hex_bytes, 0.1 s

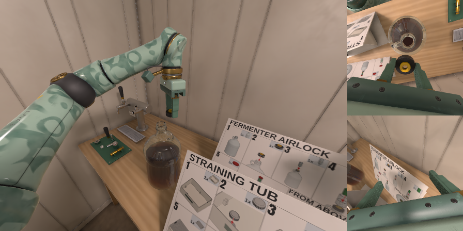R 499 160 171, -12 63 77, 99 0 15, 110. L -7 189 387, 0 100 -1, -40 1 92, 42. Base. Head 26 28. Camera 525, 0 47 88, 100 0 0

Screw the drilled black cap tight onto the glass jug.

8008008008008008000008777F8806800800800B7D800800800800800
